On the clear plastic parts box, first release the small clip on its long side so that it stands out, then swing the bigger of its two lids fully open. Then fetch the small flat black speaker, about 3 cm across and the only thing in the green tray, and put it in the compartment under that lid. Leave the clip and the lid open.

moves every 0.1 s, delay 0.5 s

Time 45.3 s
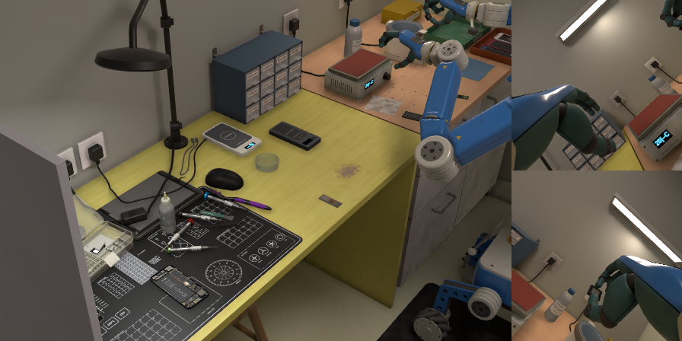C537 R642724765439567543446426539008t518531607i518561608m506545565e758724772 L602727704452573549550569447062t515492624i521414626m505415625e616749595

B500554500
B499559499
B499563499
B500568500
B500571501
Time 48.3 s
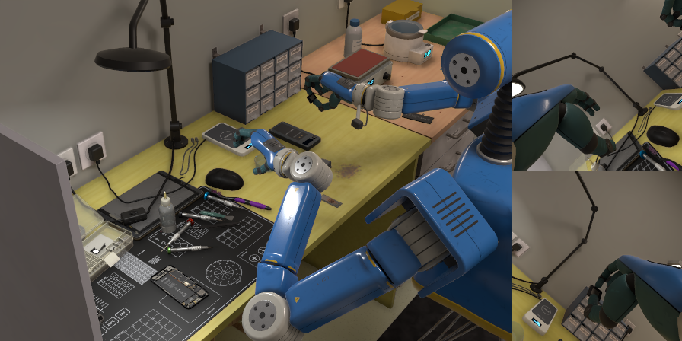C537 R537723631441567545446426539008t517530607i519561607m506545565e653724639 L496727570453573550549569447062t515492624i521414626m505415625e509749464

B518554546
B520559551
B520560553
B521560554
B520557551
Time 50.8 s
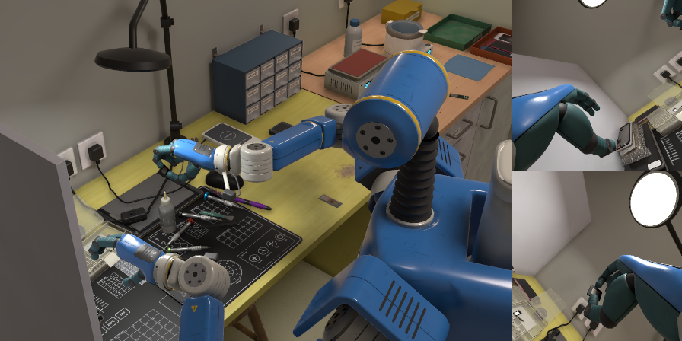C537 R448723550428567519436425517008t518530607i518561608m506545565e556724598 L433727478438573529565569468062t515492624i521414626m505415625e483749383

R477517496503487488500
R476517495503486487500
R475517495502485487500
R475517495502485488500
R476518495502485488500
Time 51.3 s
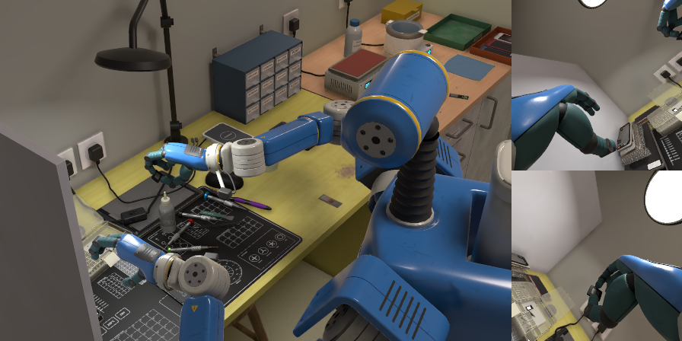C537 R443727549433573514427432508008t518530607i518561608m506545565e554722598 L433727479438573530565569468062t515492624i521414626m505415625e483749383

R476518495503486487500
R476517495503486487500
R476517495502486488500
R476518496502486488500
R476520498503486488500
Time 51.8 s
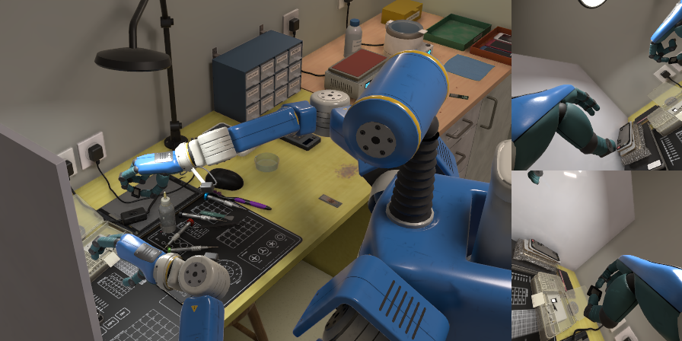C537 R431736545449586503415450485008t518530607i518561608m506545565e546714597 L433727479438573529565569468062t515492624i521414626m505415625e483749383

R477522501503485487500
R479526504503485487500
R480528507503486488500
R483527509502487490500
R486523509502489491500
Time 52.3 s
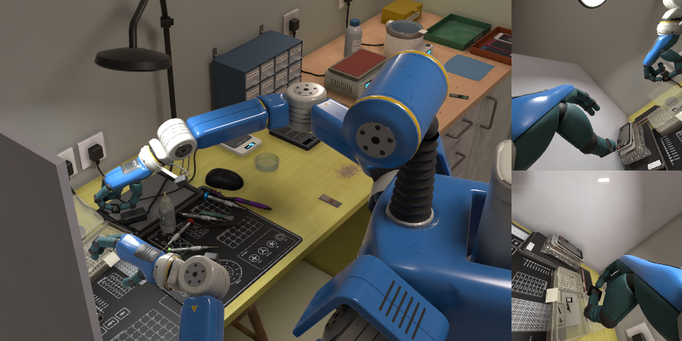C537 R419746543470595497413471461008t518530607i518561608m506545565e531706590 L433727478438573529565569468062t515492624i521414626m505415625e483749383

R490517508502493494500
R494511505502496496500
R498506504501498498500
hold
R501500502
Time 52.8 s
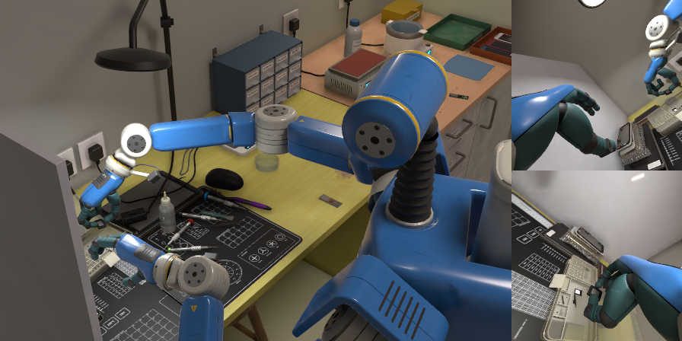C537 R409759545492600496421491439008t518530607i518561608m506545565e513711574 L433727479438573529565569468062t515492624i521414626m505415625e483749383

hold
hold
hold
R501501501
R502501502
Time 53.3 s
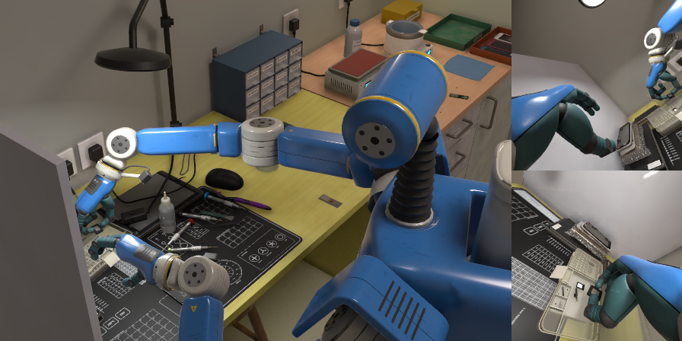C537 R407764546498600497425497434008t518530607i518561608m506545565e505712563 L433727479438573530565569468062t515492624i521414626m505415625e483749383

hold
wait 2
R501504500
R502509501
R503514501500499500500
R503516501
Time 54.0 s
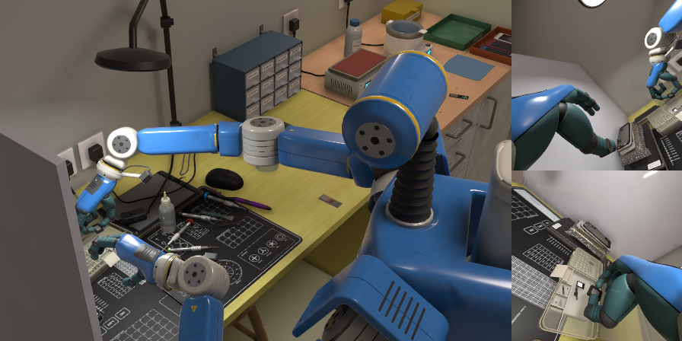C537 R407764547498600497425497434008t518530607i518561608m506545565e506712564 L433727479438573530565569468062t515492624i521414626m505415625e483749383

R502515501
R501512501
R501510501
R501510501
R501508501
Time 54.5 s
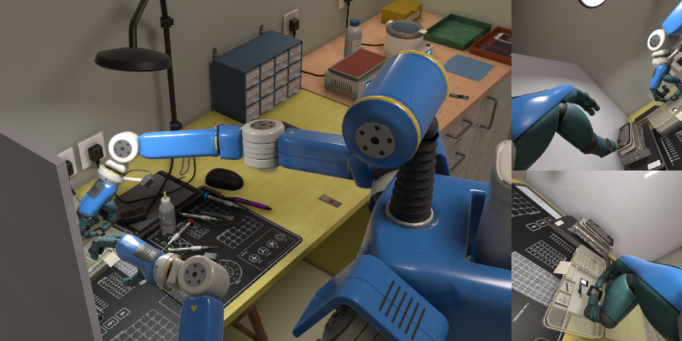C537 R407768547498600497425497434008t518530607i518561608m506545565e506714564 L433727479438573530565569468062t515492624i521414626m505415625e483749383

R500505500
hold
hold
hold
hold
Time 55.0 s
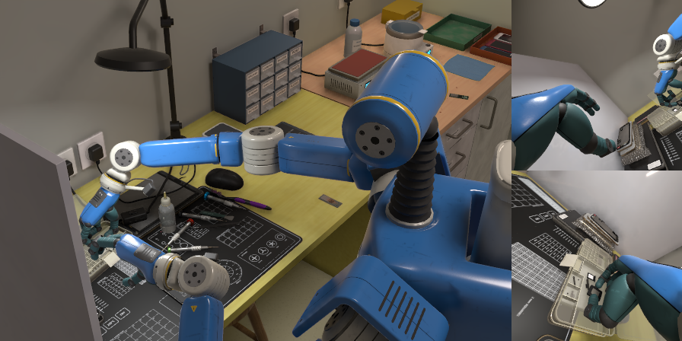C537 R408774547498600497425497434008t518530607i518561608m506545565e506718562 L433727479438573530565569468062t515492624i521414626m505415625e483749383

hold
hold
Rt499501499
Rt499501500i500498499
Rt500499500i500501500
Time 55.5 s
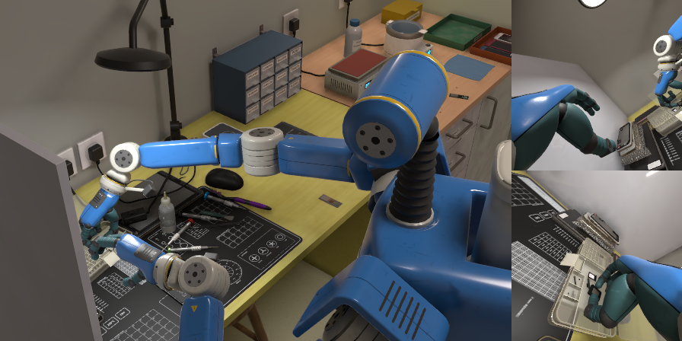C537 R407774547498600497425497434008t518530606i518561608m506545565e505718562 L433727479438573530565569468062t515492624i521414626m505415625e483749383

R501502501t500497500i500503500
Rt500495501i500505500
R501501501t500494501i499507500m500499503
Rt500495500i499505500m500499505
Rm500499507
Rt500498500m500500506
Rm500500504
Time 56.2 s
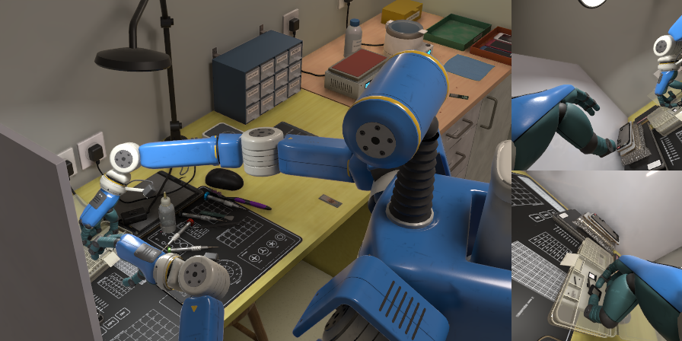C537 R407774547498600498425497434009t517530606i518562608m506545565e505718562 L433727479438573530565569468062t515492624i521414626m505415625e483749383

Rt499501500i500498499m500500503
Rt500504499i501496498m500500499
Rt500507498i501493497m500500497
R501498501t500501501i500501501m500500501
R501494500t500499501
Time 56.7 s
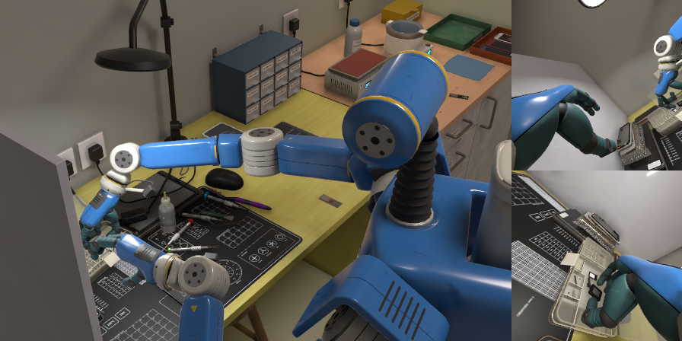C537 R407775547498600498425497434017t517524606i517569608m506543571e505718562 L433727479438573530565569468062t515492624i521414626m505415625e483749383

R501487500m500500502
R502479499m500500501e502487508
R504469498500501501500e505483515
R508459497e510478520
R512459497499504504500
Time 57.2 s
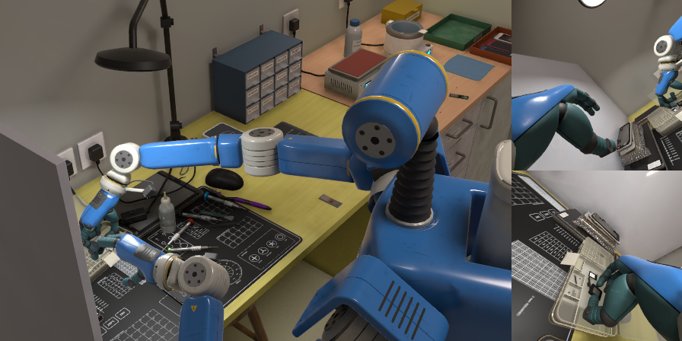C537 R408775547498600498425497434010t517528605i518564606m506543571e506718562 L433727479438573530565569468062t515492624i521414626m505415625e483749383

R516467496497508507500
R520477496495512509500
R521481495495513511500 L501500501
R522482494495514512500
R523483493495514512500
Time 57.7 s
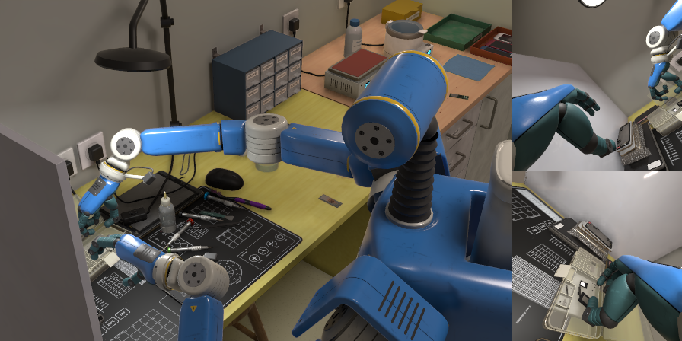C537 R409762546497600498425496434015t517526606i517568608m506543574e508711568 L433727479438573530565569468062t515492624i521414626m505415625e483749383

R522482493494514511500
R522483493494513511500
R521483493495513511500
R522484493495514512500
R521483493495515512500
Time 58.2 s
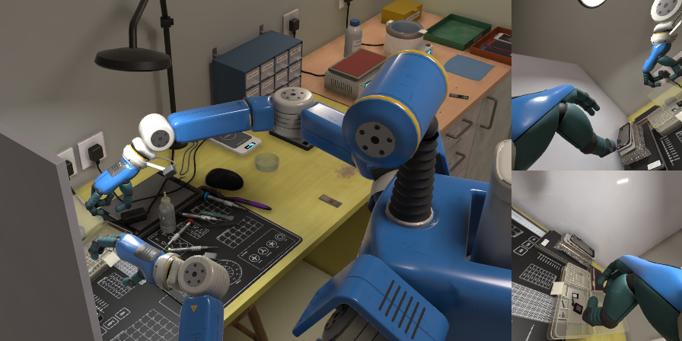C537 R417748544479598494415479452015t517526606i517568608m506543574e525705586 L433727479438573530565569468062t515492624i521414626m505415625e483749383

R520483494495514512500e514519505
R517484496495512510500e510514503
R513488497496510508500e505510501
R508494498498506505500e502508500
R504498499
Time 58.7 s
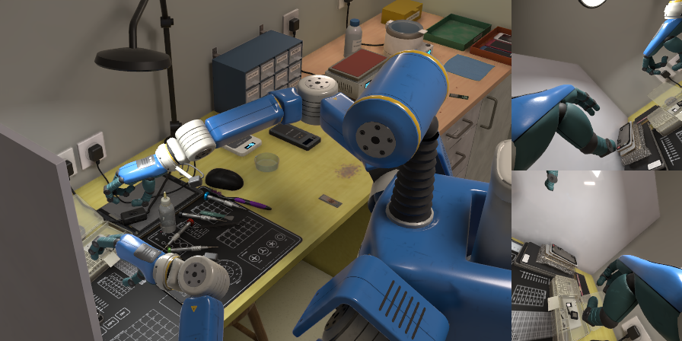C537 R428739540458591494413458476015t517526606i517568608m506543574e539704595 L433727478438573530565569468062t515492624i521414626m505415625e483749383

hold
R500501501500500500500
hold
hold
hold
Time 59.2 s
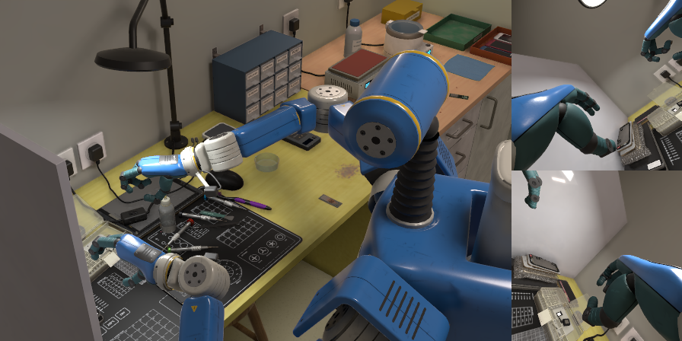C537 R435731537443582497418443496015t517526606i517568608m506543574e544711597 L433727478438573530565569468062t515492624i521414626m505415625e483749383

R501500501
hold
hold
hold
hold
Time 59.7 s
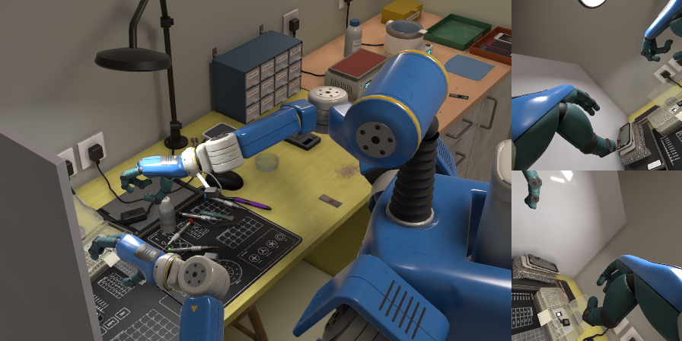C537 R435731537443582498418443496015t517526606i517568608m506543574e544712597 L433727478438573530565569468062t515492624i521414626m505415625e483749383

hold
hold
hold
hold
hold
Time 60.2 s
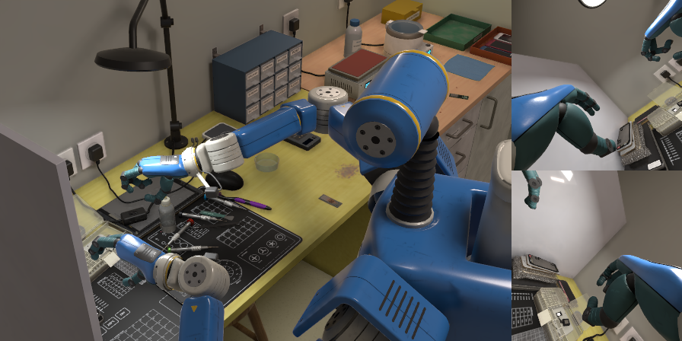C537 R435731537443582498418443496015t517526606i517568608m506543574e544712597 L433727478438573530565569468062t515492624i521414626m505415625e483749383

done
